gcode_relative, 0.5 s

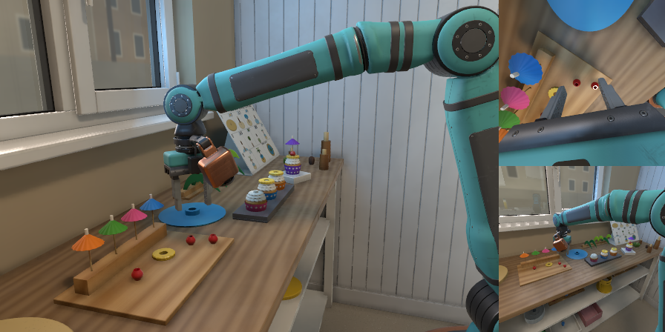R 678 333 102, 0 0 -100, -41 -91 0, 60. Camera 87 903 373, 59 -78 -23, -80 -60 -2

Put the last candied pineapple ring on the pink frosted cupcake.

G91 G1 X-5.0 Y83.2 Z-40.0 A-0.2 B0.2 C8.8 S60.3
